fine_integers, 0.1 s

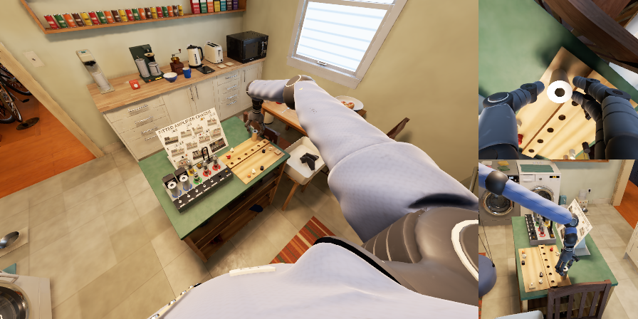R 1032 -412 930, -1 0 -100, -56 -83 1, 50, tips 0 -37 176, 15 36 178, -15 35 178. Base. Head -17 49. Camera 150 -14 1720, 62 -20 -76, -29 -96 1
103194,-41175,92957,29996,-9170,-125,5035,0,-3734,17632,1517,3559,17801,-1517,3544,17776,0,0,0,-2944,8473

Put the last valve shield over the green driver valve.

103063,-41267,92793,29980,-9206,-159,4460,0,-3334,17632,1517,3059,17801,-1517,3144,17776,1,0,1,-2941,8472
